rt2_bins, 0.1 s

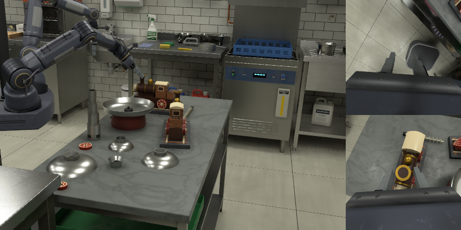R 635 156 975, 67 -7 -74, -10 -100 1, 48. L 381 422 1052, 0 0 -100, 17 -99 0, 38. Base. Camera 372 -1928 1441, 20 93 -31, 98 -20 3

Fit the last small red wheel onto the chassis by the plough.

0 128 128 132 128 128 128 144 128 128 128 128 128 128 166 128 128 128
